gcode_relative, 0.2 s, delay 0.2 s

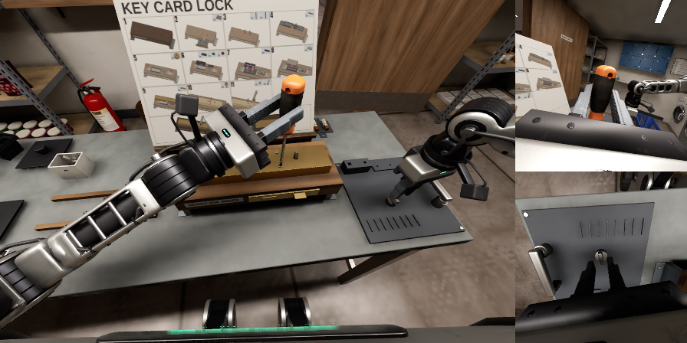R 360 -353 54, 0 0 -100, -28 96 0, 22. L 390 -55 272, 50 -84 22, -86 -52 -2, 33. Base. Head -1 53. Camera 114 -1 468, 60 -1 -80, -2 -100 0

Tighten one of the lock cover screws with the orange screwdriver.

T2 G91 G1 X0.8 Y0.5 Z0.0 A0.0 B0.1 C-8.0 S23.4
